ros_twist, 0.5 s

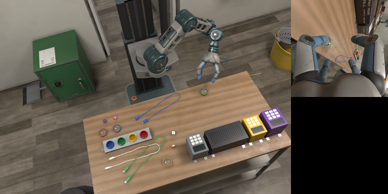R 346 304 897, 61 -43 -67, -2 -85 53, 98, tips 0 -58 158, 59 0 157, 0 59 157, -58 0 157. Base. Camera 1169 -155 2186, -53 4 -84, 26 96 -12

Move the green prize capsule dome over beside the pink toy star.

twist: {linear: {x: 0.041, y: -0.029, z: -0.059}, angular: {x: 0.00, y: 0.00, z: 0.00}}
gripper: {position: 0.098}
thumb: {thumb_x: 0.000, thumb_y: 0.000, thumb_z: 0.000}
index: {index_x: 0.000, index_y: 0.000, index_z: 0.000}
middle: {middle_x: 0.000, middle_y: 0.000, middle_z: 0.000}
ring: {ring_x: 0.000, ring_y: 0.000, ring_z: 0.000}
cmd_vel: {linear: {x: 0.000, y: 0.000}, angular: {z: 0.000}}
